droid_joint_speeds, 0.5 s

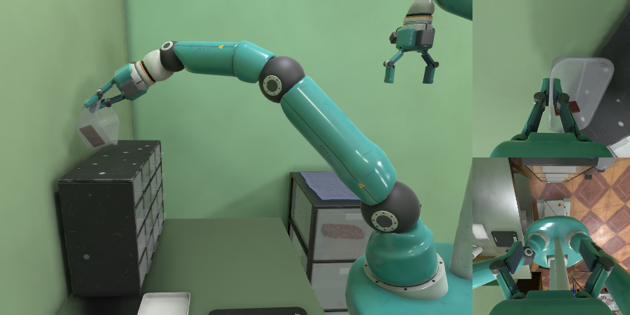R joints -57 24 59 -12 113 54, 302 35 508, 0 0 -100, 0 -100 0, 96. L joints 49 21 52 -57 48 -16, 340 834 446, 3 86 -50, 32 -49 -81, 5. Torso joints 556. Camera -507 580 540, 96 -12 -26, -12 -99 2

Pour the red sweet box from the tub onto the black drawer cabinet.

[0.00, 0.00, 0.00, 0.00, 0.00, 0.00, 0.00, -0.14, 0.01, 0.41, -0.88, 0.00, 0.33, 1.00, 0.000]
